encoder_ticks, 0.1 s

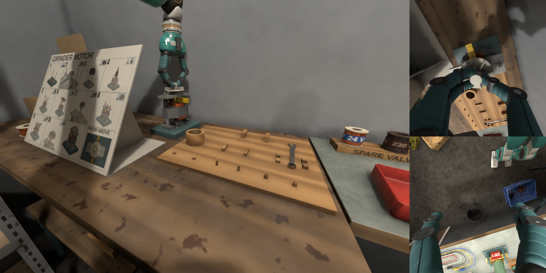R joints 78 111 -53 131 113 -88 -47, 303 -358 194, 0 0 -100, 0 100 0, 126, tips 0 -75 146, 12 74 147, -12 74 147. L joints 112 85 -108 68 -66 86 -7, 489 523 175, -4 -1 -100, 99 -12 -4, 8, tips 0 13 144, 12 -13 145, -12 -13 145. Torso joints 470. Base. Head 44 23. Camera 173 64 198, 66 65 -38, 70 -71 0
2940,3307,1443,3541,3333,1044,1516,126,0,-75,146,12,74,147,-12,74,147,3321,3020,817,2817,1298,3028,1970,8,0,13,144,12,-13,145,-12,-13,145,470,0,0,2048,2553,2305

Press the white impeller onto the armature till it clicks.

2943,3310,1447,3541,3336,1042,1516,126,0,-75,146,12,74,147,-12,74,147,3323,3025,818,2827,1297,3027,1975,0,0,-19,124,12,14,132,-12,13,133,470,0,0,2048,2553,2305
